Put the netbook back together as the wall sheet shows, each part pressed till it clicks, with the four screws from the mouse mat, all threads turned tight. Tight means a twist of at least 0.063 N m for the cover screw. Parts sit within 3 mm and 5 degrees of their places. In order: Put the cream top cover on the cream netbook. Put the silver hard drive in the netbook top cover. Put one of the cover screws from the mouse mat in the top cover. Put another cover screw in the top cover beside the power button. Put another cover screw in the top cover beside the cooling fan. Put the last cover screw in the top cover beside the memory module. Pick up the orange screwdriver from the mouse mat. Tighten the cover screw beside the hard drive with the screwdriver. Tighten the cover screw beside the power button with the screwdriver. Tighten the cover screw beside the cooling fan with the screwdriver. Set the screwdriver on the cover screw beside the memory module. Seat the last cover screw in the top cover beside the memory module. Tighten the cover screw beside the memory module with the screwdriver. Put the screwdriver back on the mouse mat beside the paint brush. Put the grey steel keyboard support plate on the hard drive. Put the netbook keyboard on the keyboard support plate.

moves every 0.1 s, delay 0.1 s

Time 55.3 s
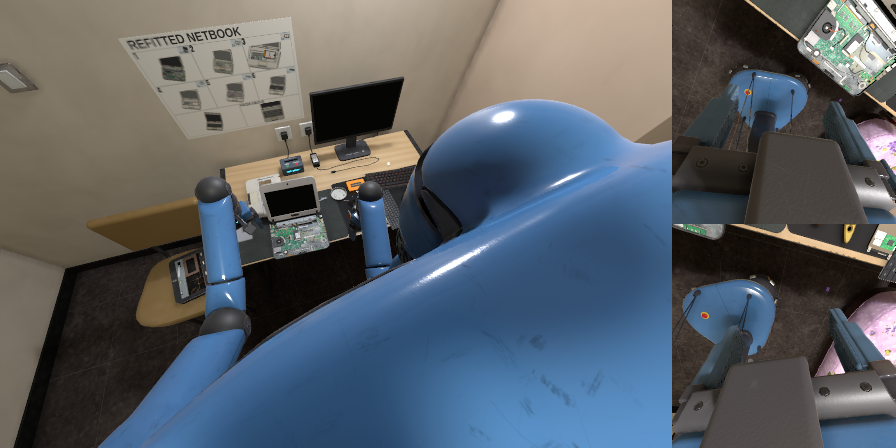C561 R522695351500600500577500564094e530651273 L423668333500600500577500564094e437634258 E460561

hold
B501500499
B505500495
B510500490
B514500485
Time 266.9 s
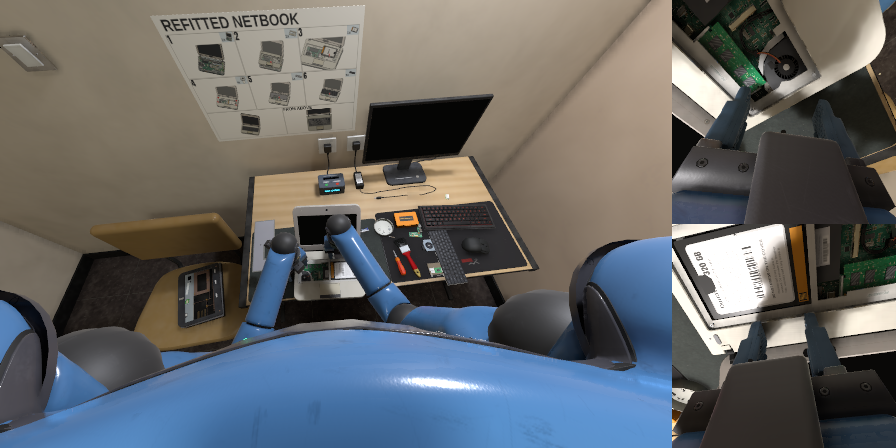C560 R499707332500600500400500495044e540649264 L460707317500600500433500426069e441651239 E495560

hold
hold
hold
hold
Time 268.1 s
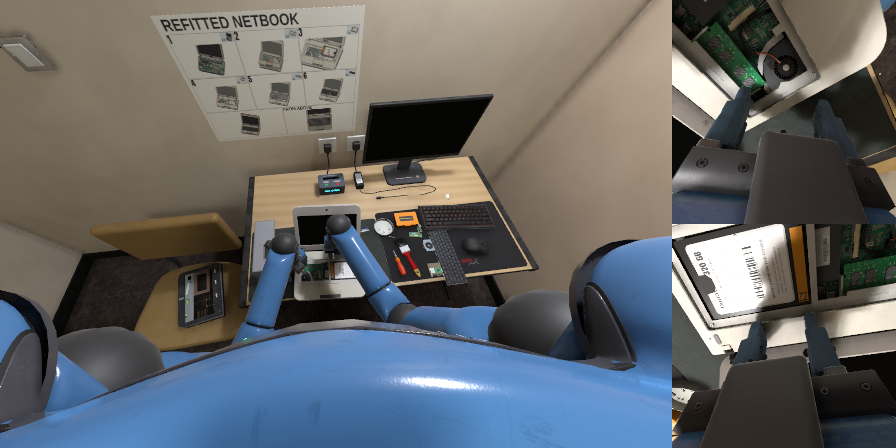C560 R499707332500600500400500495044e540649264 L460708317500600500433500426069e441651239 E495560

hold
hold
L499502502
hold
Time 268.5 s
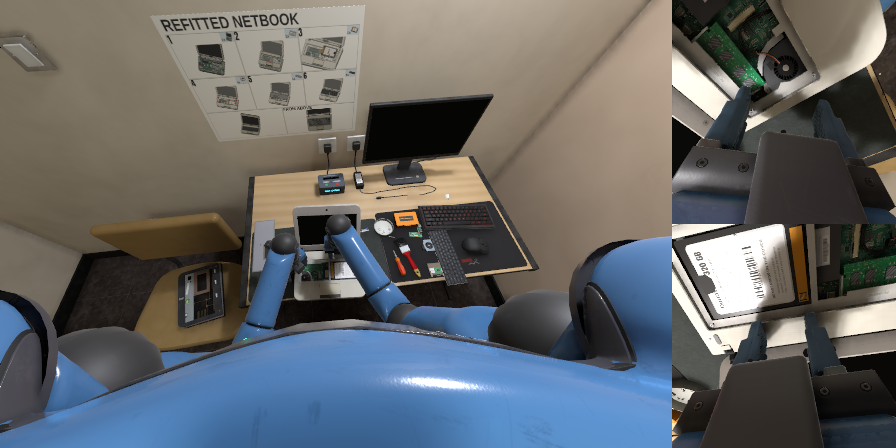C560 R499707332500600500400500495044e540649264 L460708317500600500433500426069e441651239 E495560

hold
hold
hold
hold
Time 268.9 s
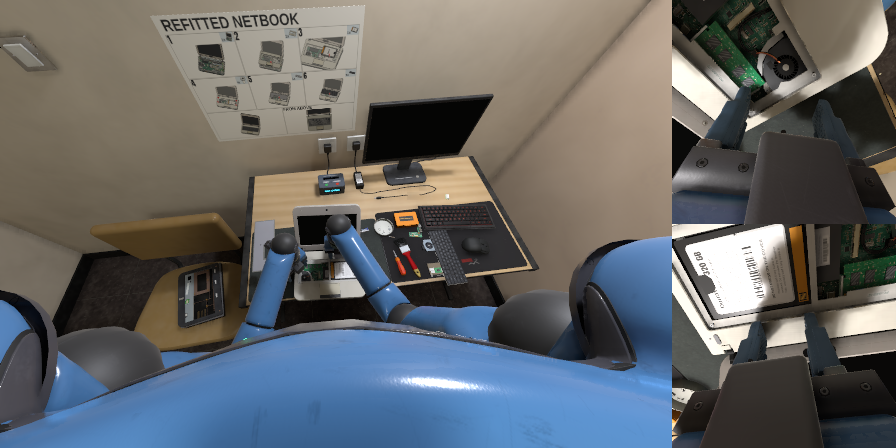C560 R499707332500600500400500495044e540649264 L459708317500600500433500426069e441651239 E495560

L499501501
hold
L498501502
hold
hold
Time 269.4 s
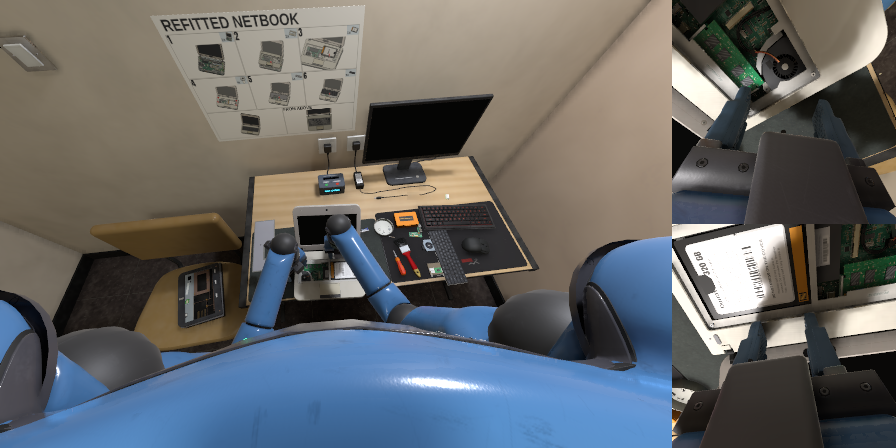C560 R499707332500600500400500495044e540649264 L459708317500600500433500426069e441651239 E495560

L500501501
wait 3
L499501501
hold
hold
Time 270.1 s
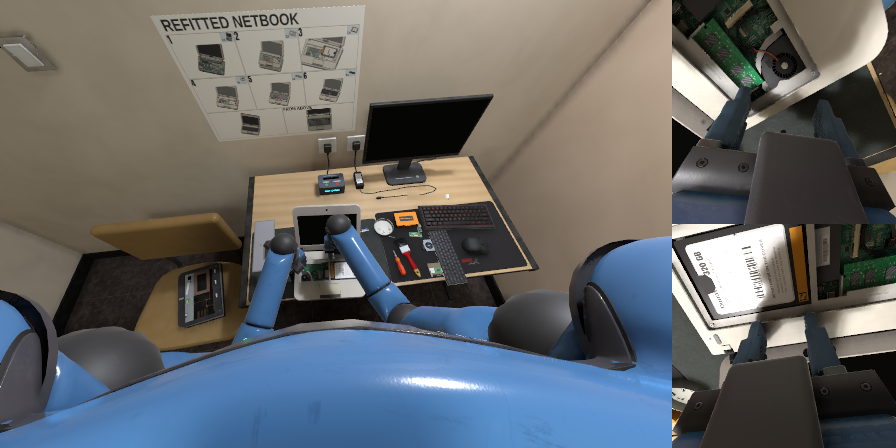C560 R499707332500600500400500495044e540649264 L459708317500600500433500426070e441651239 E495560

L500501500
hold
hold
L499501501
hold
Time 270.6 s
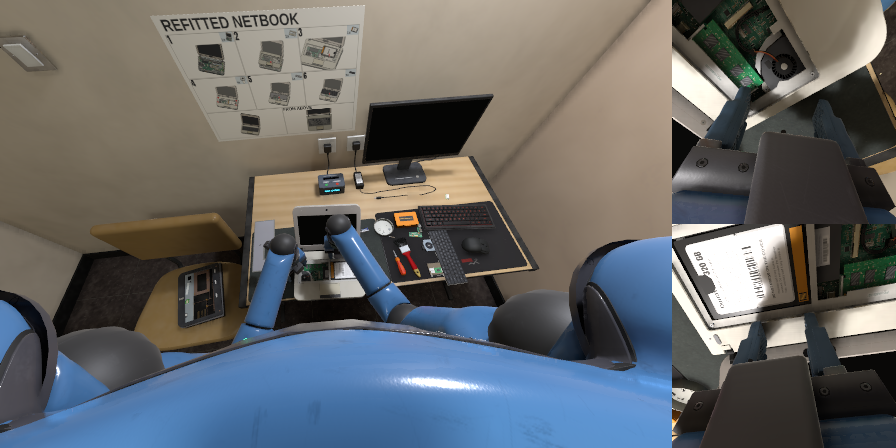C560 R499707332500600500400500495044e540649264 L459708317500600501433500426070e441651239 E495560

L500501502
L501500502
L501498502
L501496502
L501496502
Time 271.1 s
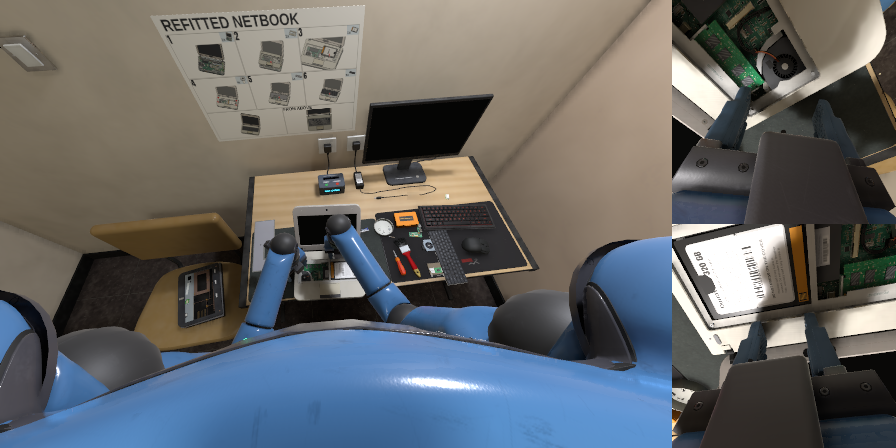C560 R499707332500600500400500495044e540649264 L459707317500600500433500425069e441651239 E495560

L501496502
hold
hold
L500500501
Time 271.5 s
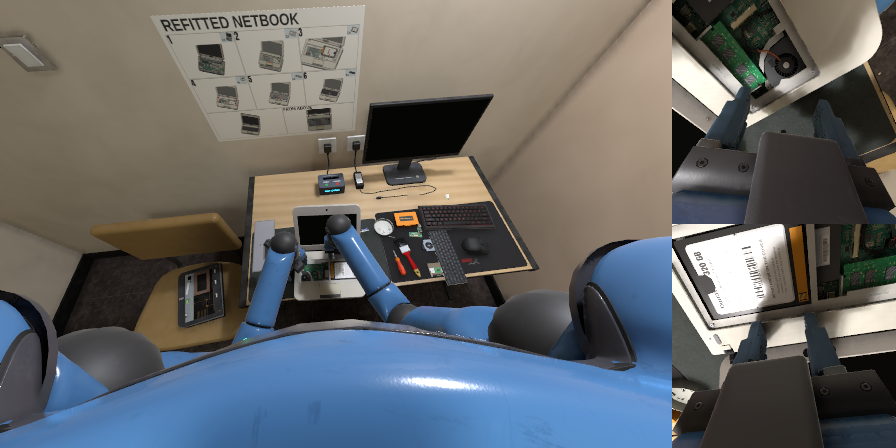C560 R499707332500600500400500495044e540649264 L460706317500600500433500425069e441651239 E495560

hold
hold
L500501503500506500460
L500500505500513500460
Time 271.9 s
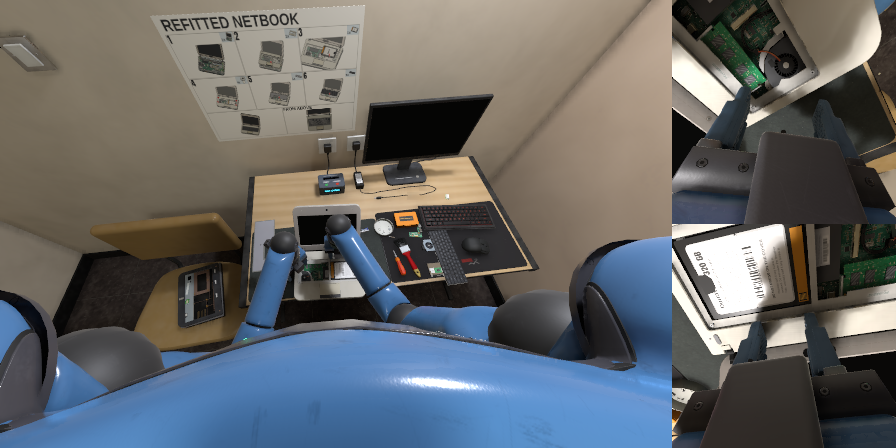C560 R499707332500600500400500495044e540649264 L460706317500600500432500426069e441651239 E495560

L500499505499515500460
L500499505499514500500
L500500505500514500462
L500501505500515500500
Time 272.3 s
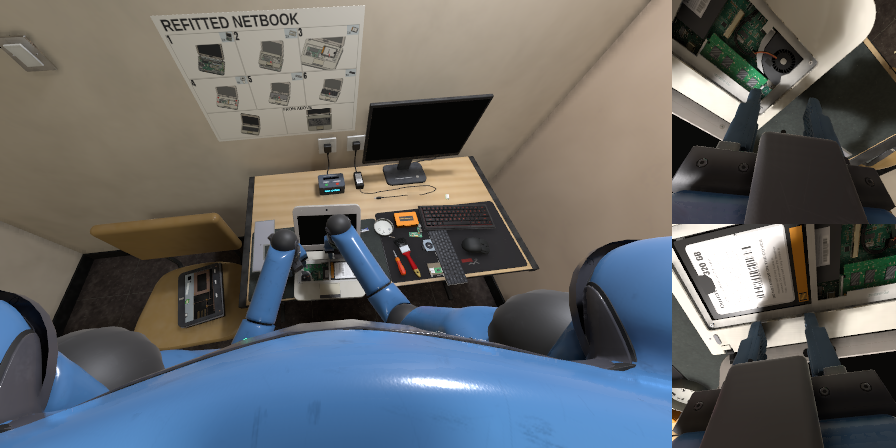C560 R499707332500600500400500495044e540649264 L460705318500600500418500443041e442651241 E495560

L500501505499515500500
L500500505499514500500
L501501505500514500500
L501502505500515500500
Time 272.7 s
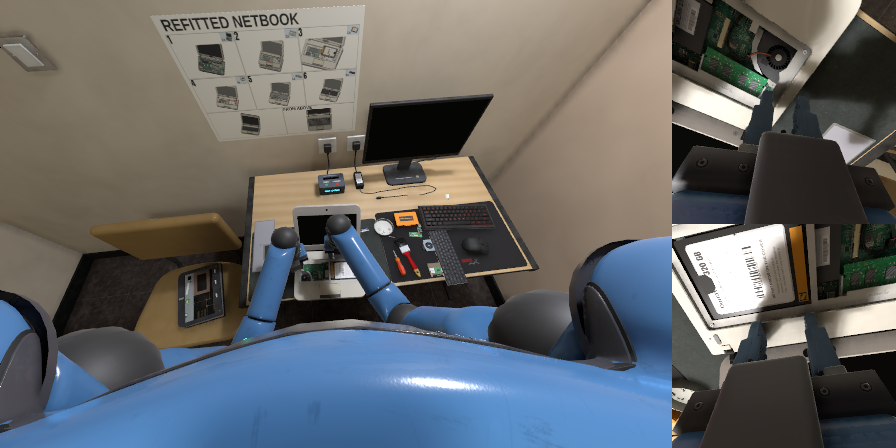C560 R499707332500600500400500495044e540649264 L460705320499600500407499463025e442651243 E495560

L500502505499515500500
L500502505499514500500
L500502504500514499500
L500502504500513499500
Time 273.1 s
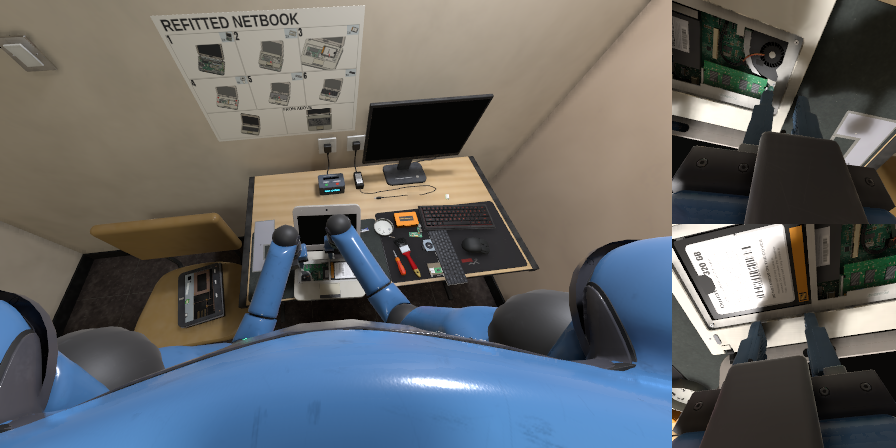C560 R499707332500600500400500495044e540649264 L460706322499600499401499485025e443651245 E495560

L500501503500508500500
hold
hold
hold
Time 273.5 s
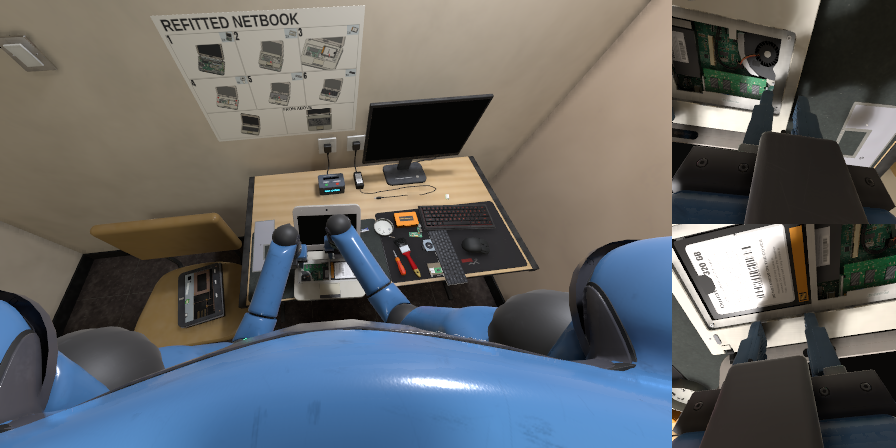C560 R499707332500600500400500495044e540649264 L460706322500600500400500495025e443651245 E495560

hold
hold
hold
L499502502
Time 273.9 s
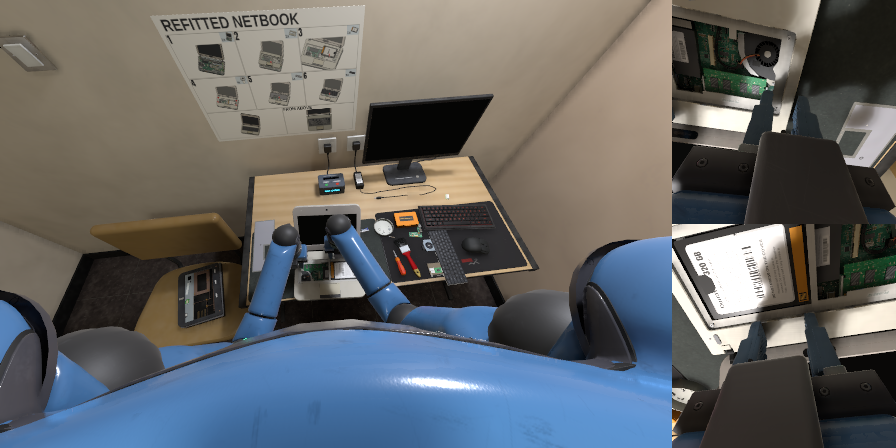C560 R499707332500600500400500495044e540649264 L460706322500600500400500495025e443651245 E495560

L499503502
L499504501
L500504501
L500504501
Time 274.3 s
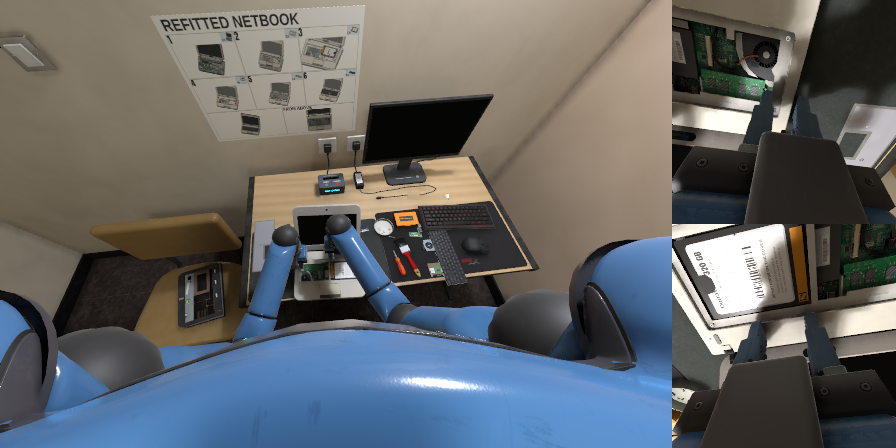C560 R499707332500600500400500495044e540649264 L460707322500600500400500495025e443651245 E495560

L500504502
hold
L499502501
L499502501
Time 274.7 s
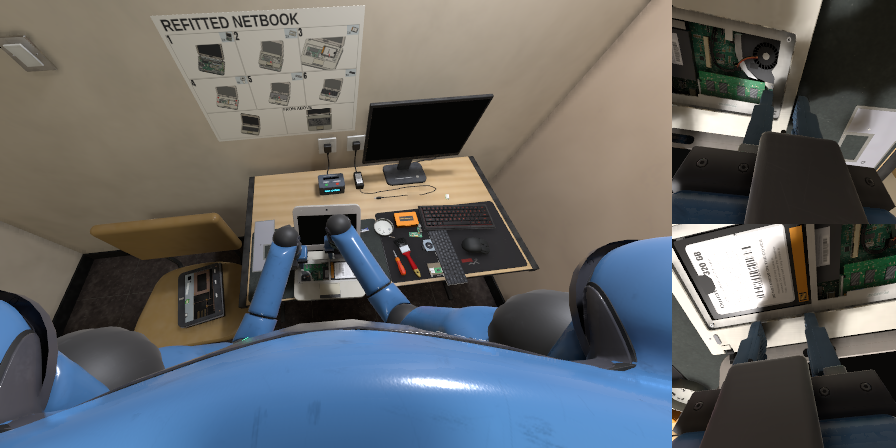C560 R499707332500600500400500495044e540649264 L460708322500600500400500495025e443651245 E495560

L500502501
hold
hold
hold
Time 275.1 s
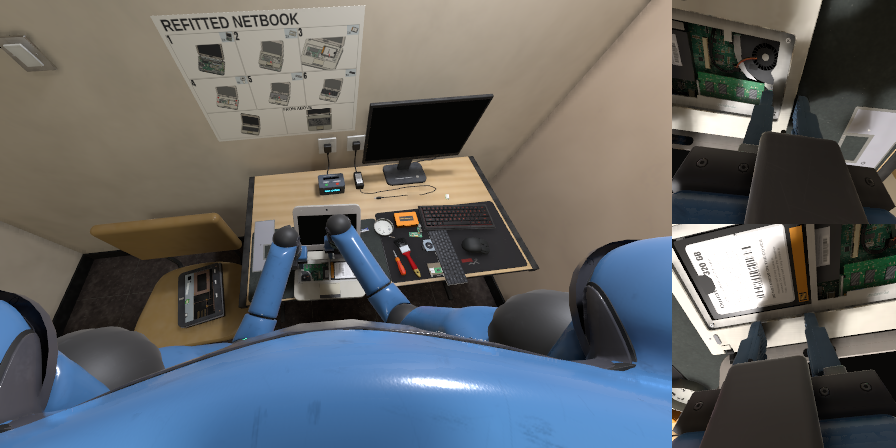C560 R499707332500600500400500495044e540649264 L460708322500600500400500495025e443651245 E495560

hold
hold
L500501502499500500493
hold
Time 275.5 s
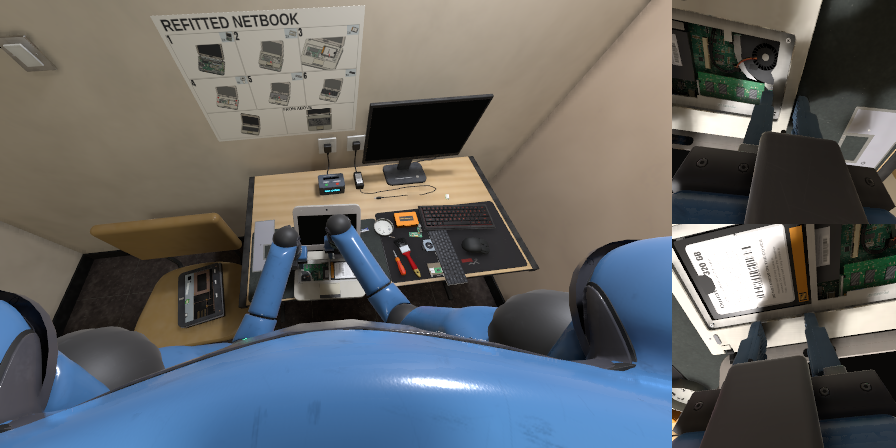C560 R499707332500600500400500495044e540649264 L460708322500600500400500495025e443651245 E495560

hold
hold
hold
L500501501500500500500
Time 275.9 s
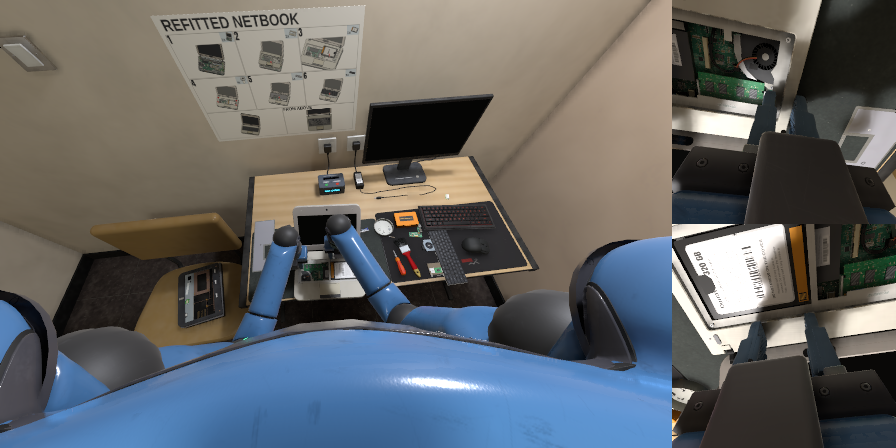C560 R499707332500600500400500495044e540649264 L460708322500600499400500495019e443651245 E495560

hold
hold
L500501501500500500495
hold
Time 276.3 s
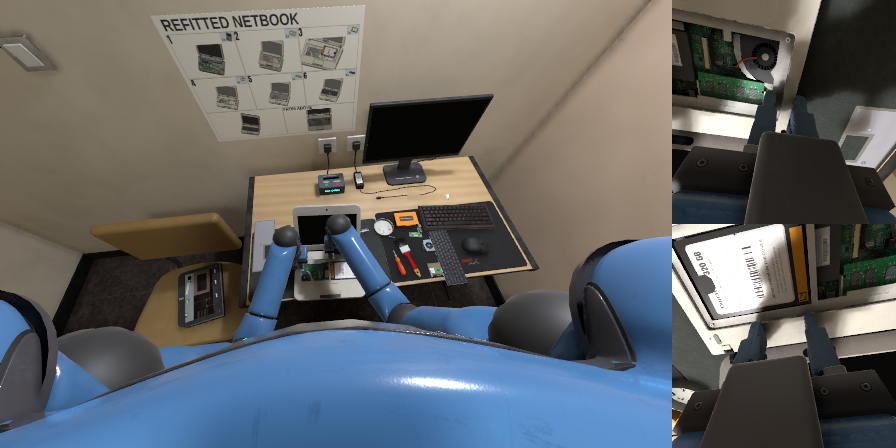C560 R499707332500600500400500495044e540649264 L460708322500600500400500495019e443651245 E495560

hold
hold
L500501502499499500505
hold
hold
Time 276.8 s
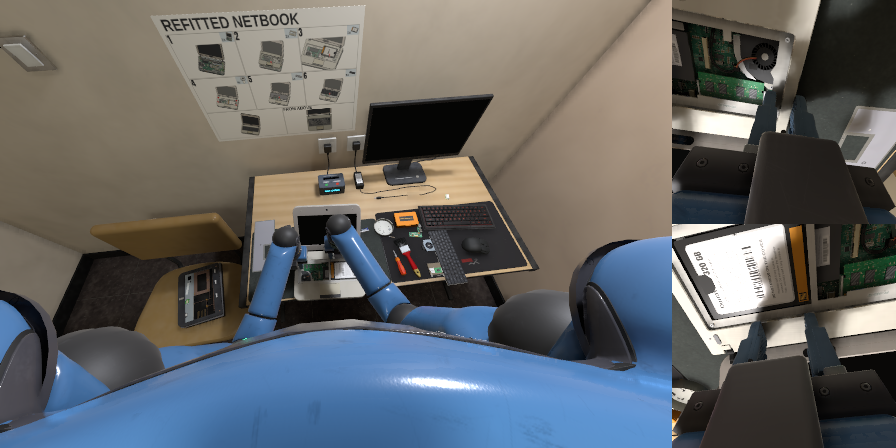C560 R499707332500600500400500495044e540649264 L460708322500600500400500495019e443651245 E495560

hold
hold
hold
hold
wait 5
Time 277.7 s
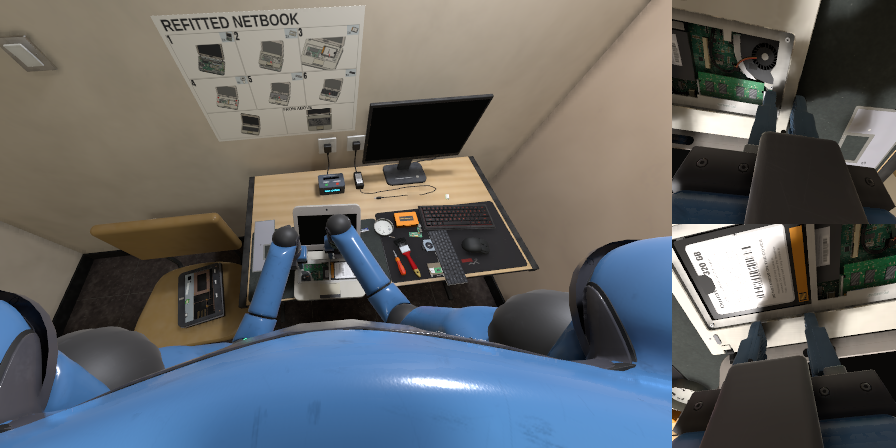C560 R499707332500600500400500495044e540649264 L460708322500600500400500495019e443651245 E495560

hold
hold
hold
hold
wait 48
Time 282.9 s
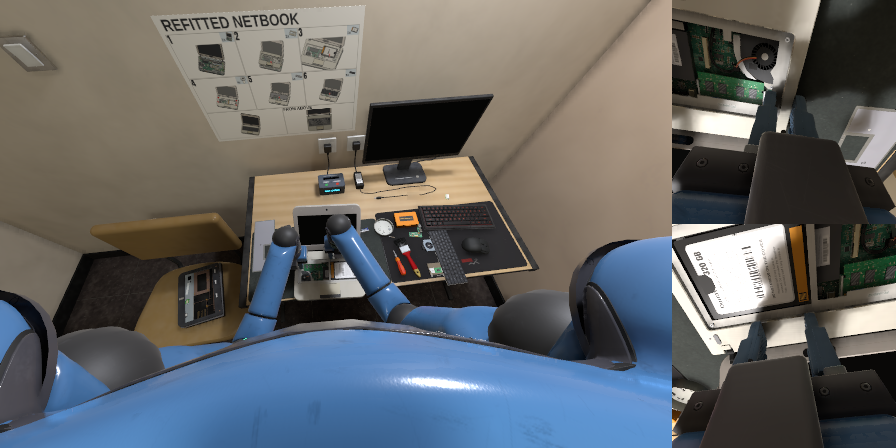C560 R499707332500600500400500495044e540649264 L460708322500600500400500495018e443651245 E495560

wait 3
L500502501
hold
hold
L500503501
hold
hold
L500503501499500500490
hold
hold
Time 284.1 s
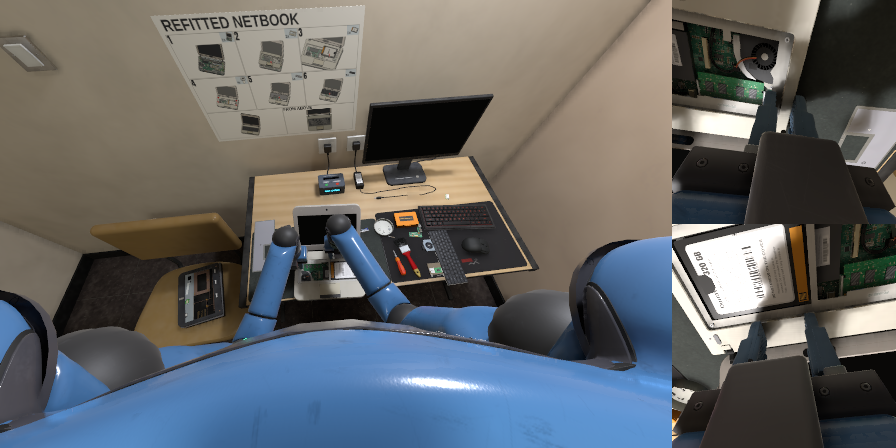C560 R499707332500600500400500495044e540649264 L460708322500600500400500495018e443651245 E495560

hold
hold
hold
hold
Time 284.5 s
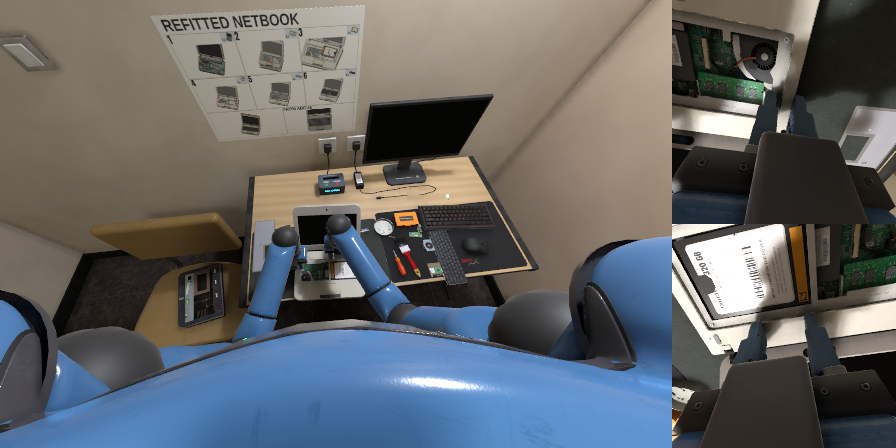C560 R499707332500600500400500495044e540649264 L460708322501600500400501496018e443651245 E495560

hold
hold
hold
hold
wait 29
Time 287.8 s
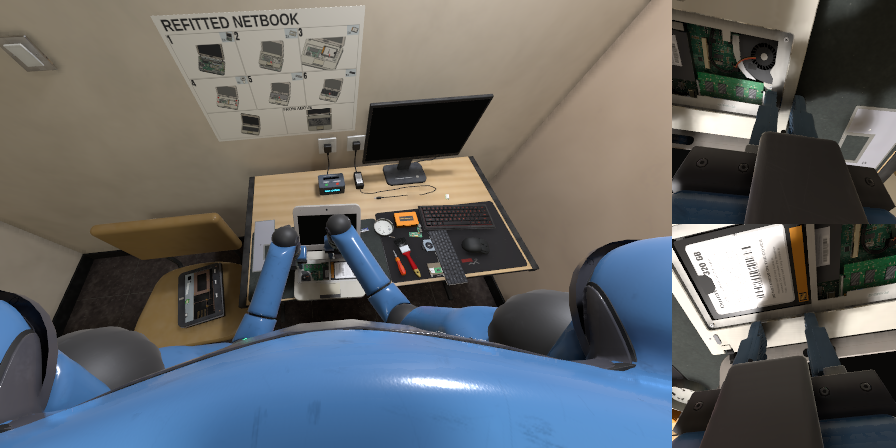C560 R499707332500600500400500495044e540649264 L460708322501600500400501496017e443651245 E495560

hold
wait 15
L501502501499499500500
L500502501499499499500
L500501501500499498500
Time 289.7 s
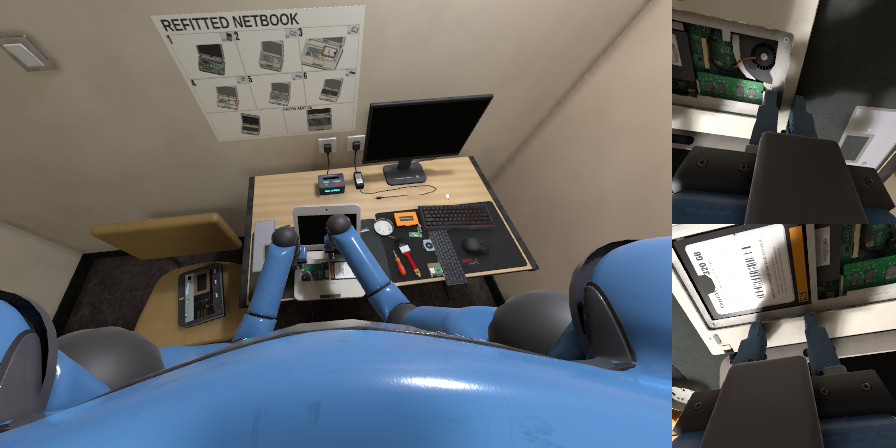C560 R499707332500600500400500495044e540649264 L460708322501600500400501496017e443651245 E495560

L500501501500499498504
hold
hold
L502502502499500499508
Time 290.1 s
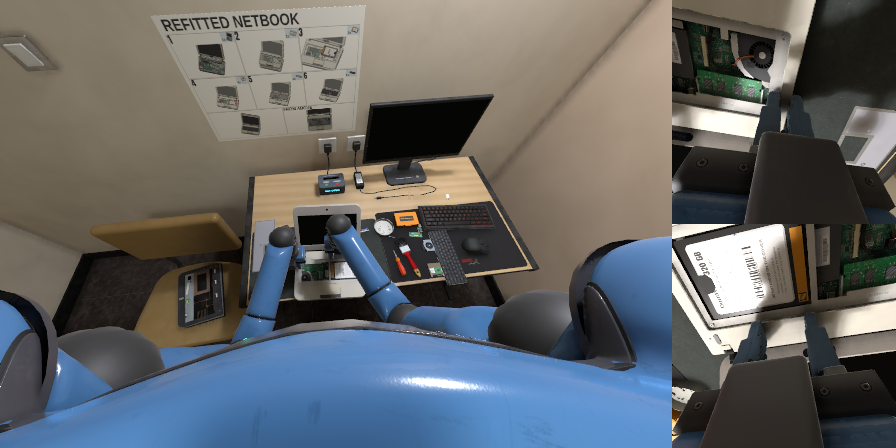C560 R499707332500600500400500495044e540649264 L460708322503600500400503495012e443651244 E495560

hold
hold
hold
hold
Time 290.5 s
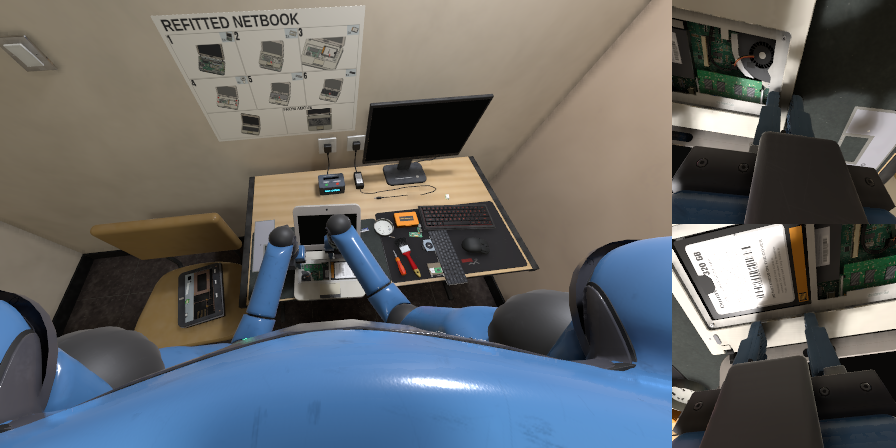C560 R499707332500600500400500495044e540649264 L460708322503600500400503495012e443651244 E495560

hold
L502502501500500498500
L502502501500500497500
L502502501500500497500
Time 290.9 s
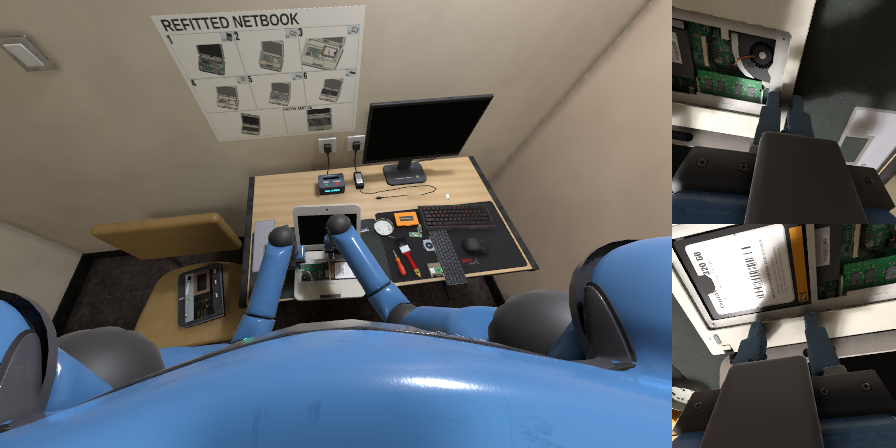C560 R499707332500600500400500495044e540649264 L460708322504600500400504495012e443651244 E495560

L502501501500500497500
hold
hold
hold
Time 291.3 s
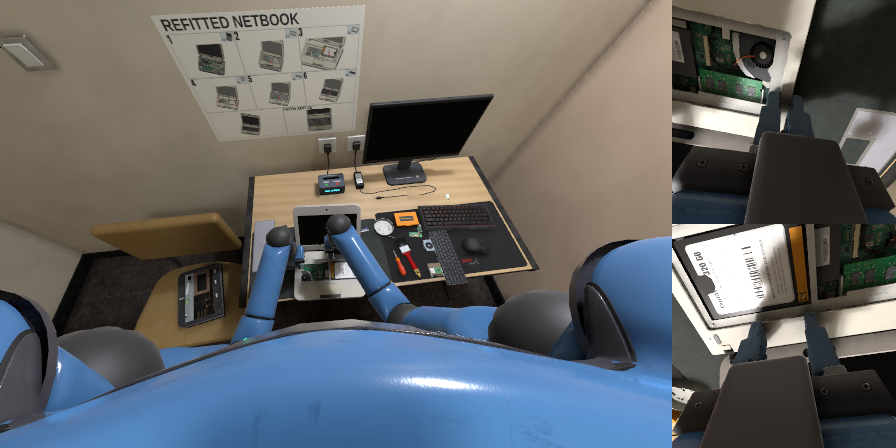C560 R499707332500600500400500495044e540649264 L460708322507600500400507495012e442651244 E495560

L500501501500500500500
hold
hold
hold
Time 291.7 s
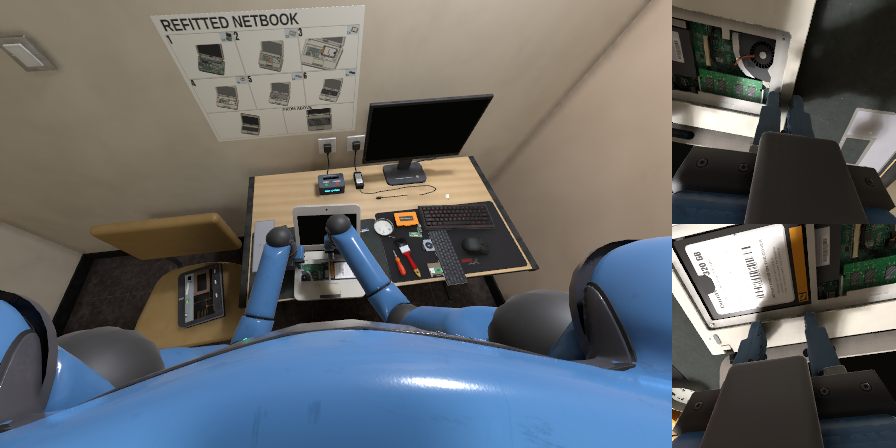C560 R499707332500600500400500495044e540649264 L459708322506600500400506495012e442651244 E495560

hold
hold
hold
hold
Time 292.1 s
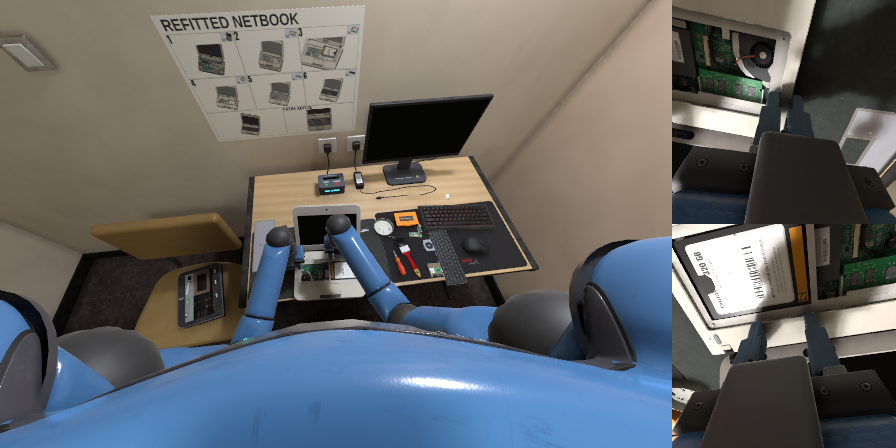C560 R499707332500600500400500495044e540649264 L459708322506600500400506495012e442651244 E495560

L500501501500500500510
L500501501500500500508
hold
hold
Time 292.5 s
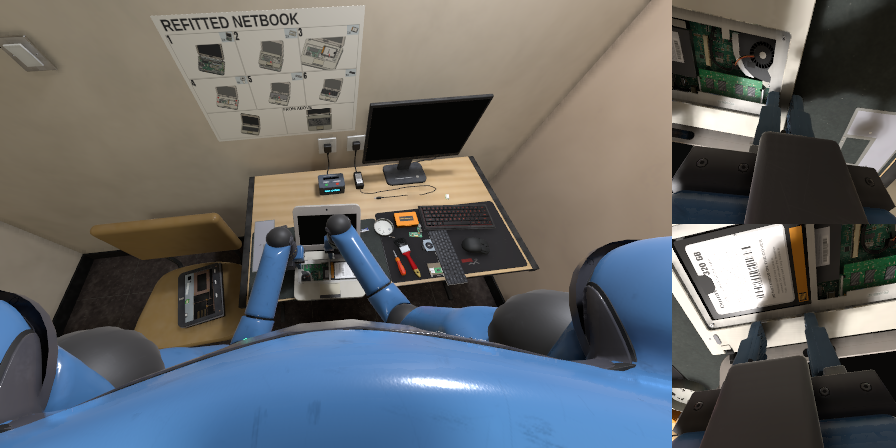C560 R499707332500600500400500495044e540649264 L459708322506600500400506495012e442651243 E495560

hold
hold
hold
hold
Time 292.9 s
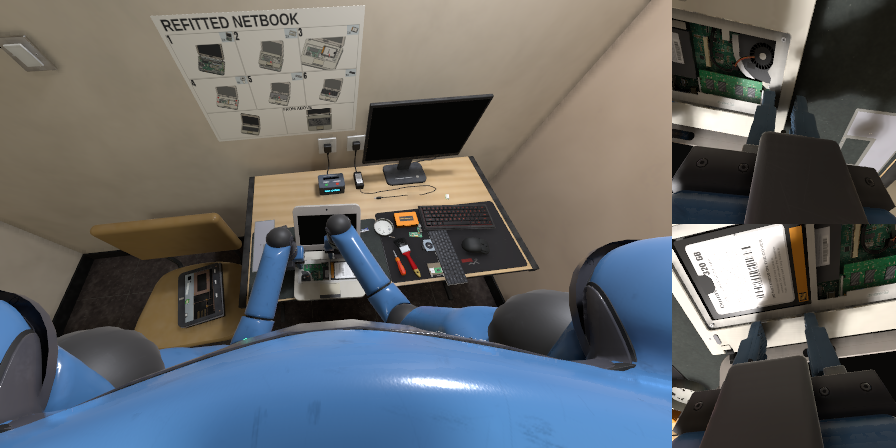C560 R499707332500600500400500495044e540649264 L459708322506600500400506495020e442651243 E495560

hold
L500499502499500499500
L500498502
L499497502
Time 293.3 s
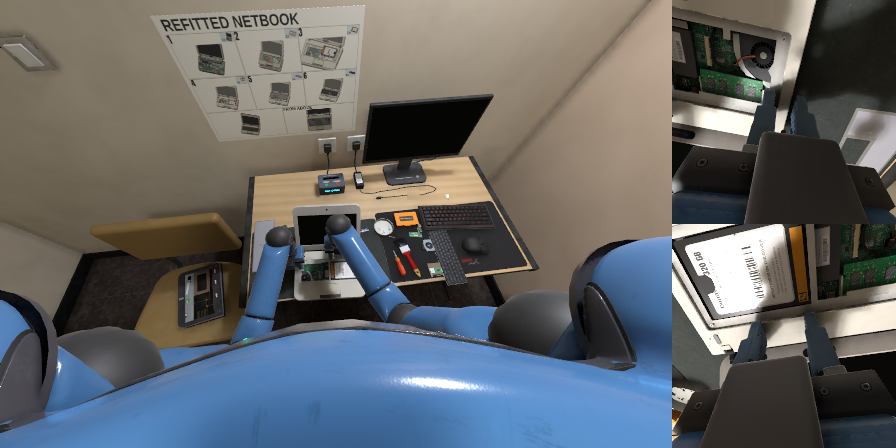C560 R499707332500600500400500495044e540649264 L459708322507600500400507495020e442651244 E495560

L499496501
L500495501
L500495501
L500497502
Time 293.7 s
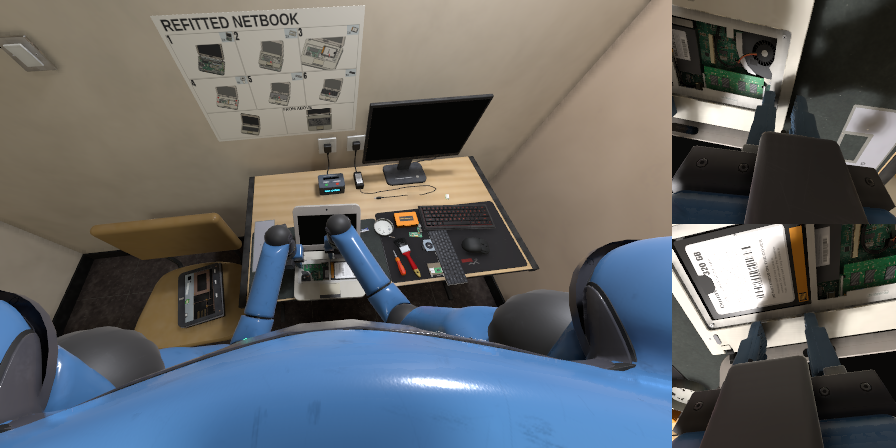C560 R499707332500600500400500495044e540649264 L459705322507600500400507495020e442651244 E495560

hold
hold
L500501501
hold
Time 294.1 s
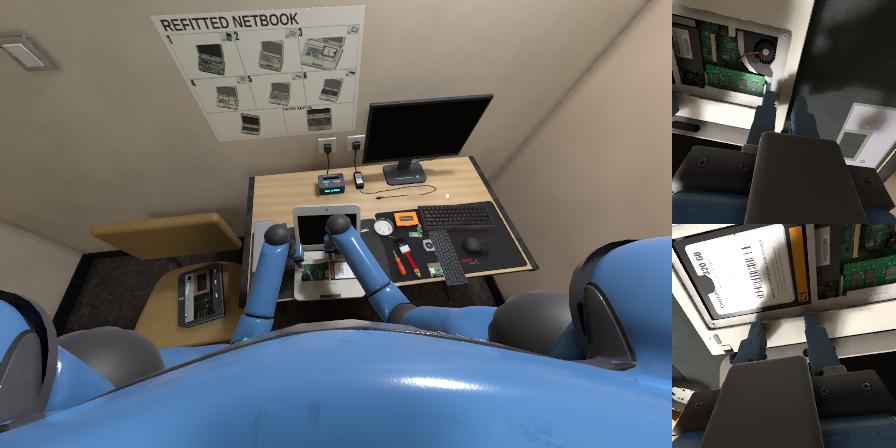C560 R499707332500600500400500495044e540649264 L459705322507600500400507495020e442651244 E495560

L500500501500498500534
L502500500499487500500
L503500498499475500500
L504499498499470501500
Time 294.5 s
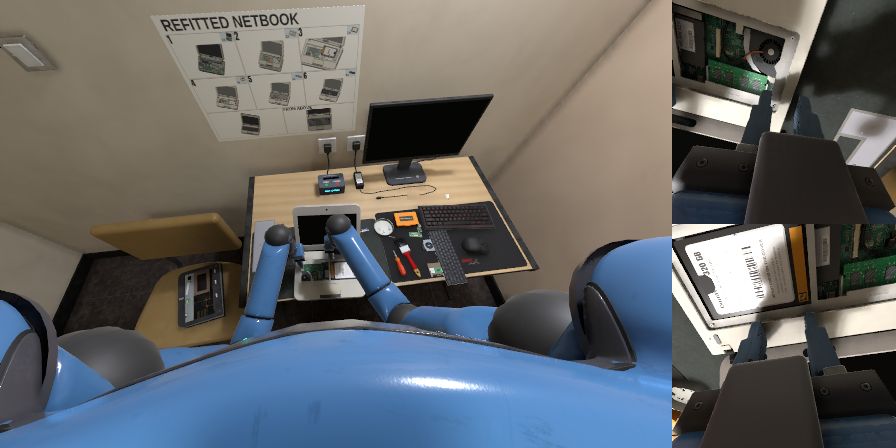C560 R499707332500600500400500495044e540649264 L460704322507600500402507481034e442651244 E495560

L504499498499469501500
L504499498499469501500
L504500497498469501500
L504501497498469501500
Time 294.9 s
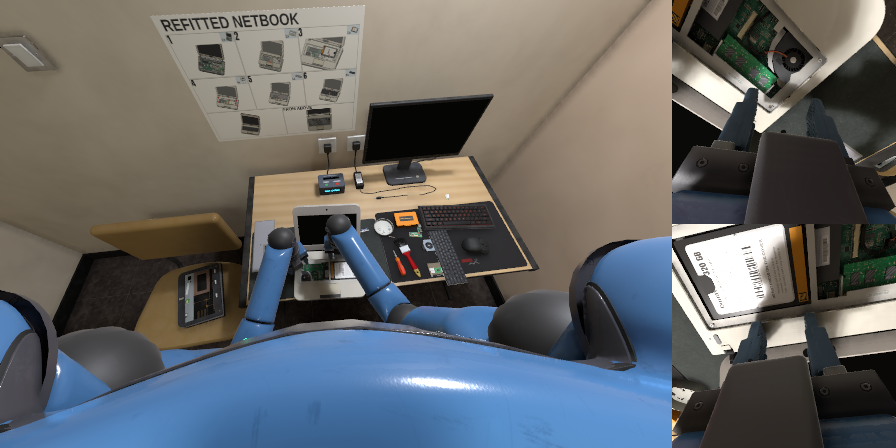C560 R499707332500600500400500495044e540649264 L462704320505600502421505438054e442651241 E495560

L504502498499469501500
L504502498499469501500
L504503497498469501500
L504503497498470501500
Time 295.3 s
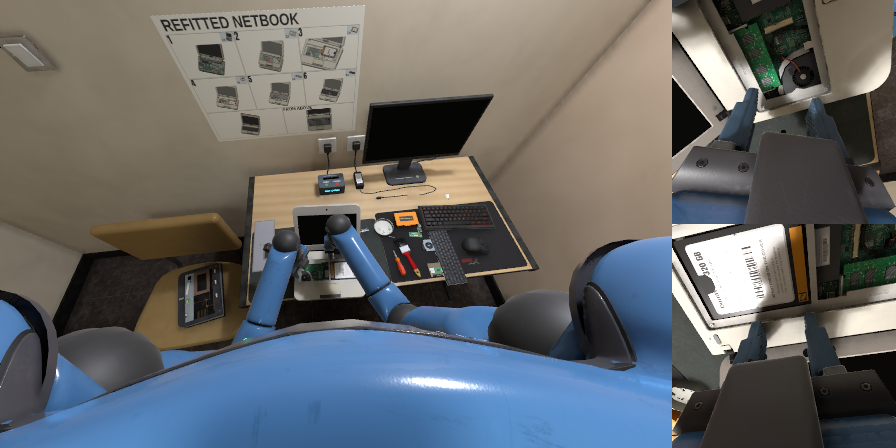C560 R499707332500600500400500495044e540649264 L464704318503600502459503409054e442651240 E495560

L504504498499470502500
L503504498499469502500
L504504497499471501500
L502503499499482500500
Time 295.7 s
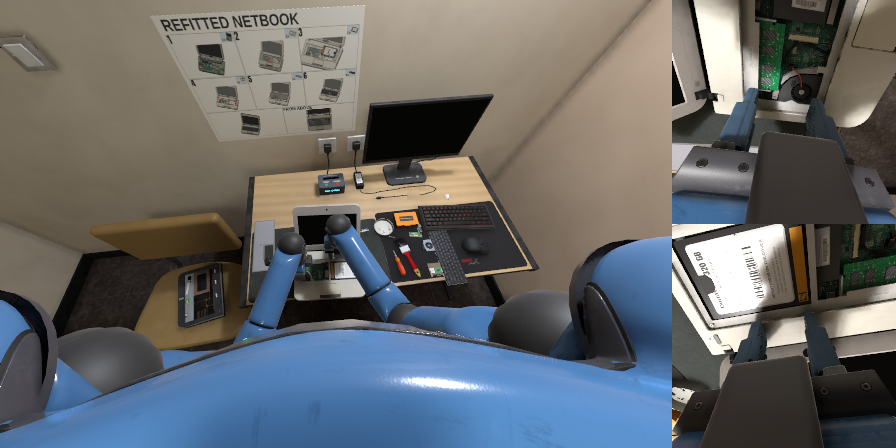C560 R499707332500600500400500495044e540649264 L465706316499600501504501400054e442651240 E495560

L500502501
hold
hold
L500501501499501500500
L501501501499502500500
